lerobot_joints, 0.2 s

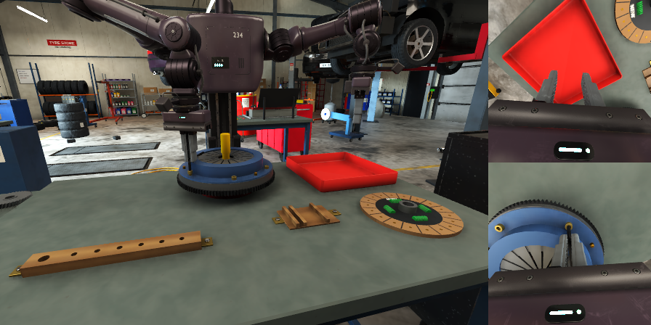R joints 106 36 -121 104 -67 9 3, 456 -167 968, -4 1 -100, -45 -89 1, 5. L joints 127 66 -131 111 -79 11 1, 433 346 1045, 0 0 -100, 77 -64 0, 37. Torso joints 806. Base. Camera 1073 -163 1135, -93 21 -29, 23 97 -1
{"right_j1.pos": 105.7, "right_j2.pos": 36.3, "right_j3.pos": -121.0, "right_j4.pos": 104.5, "right_j5.pos": -66.6, "right_j6.pos": 9.0, "right_j7.pos": 2.9, "right_grip.pos": 5, "left_j1.pos": 127.2, "left_j2.pos": 66.0, "left_j3.pos": -131.1, "left_j4.pos": 110.6, "left_j5.pos": -79.0, "left_j6.pos": 11.1, "left_j7.pos": 0.6, "left_grip.pos": 33, "t1.pos": 805.9, "forward.pos": 0.0, "left.pos": 0.0, "turn_left.pos": 0.0}

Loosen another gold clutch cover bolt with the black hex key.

{"right_j1.pos": 107.3, "right_j2.pos": 35.8, "right_j3.pos": -123.0, "right_j4.pos": 104.9, "right_j5.pos": -65.6, "right_j6.pos": 9.9, "right_j7.pos": -16.0, "right_grip.pos": 0, "left_j1.pos": 127.3, "left_j2.pos": 66.0, "left_j3.pos": -131.1, "left_j4.pos": 110.6, "left_j5.pos": -79.1, "left_j6.pos": 11.1, "left_j7.pos": 0.7, "left_grip.pos": 33, "t1.pos": 805.9, "forward.pos": 0.0, "left.pos": 0.0, "turn_left.pos": 0.0}
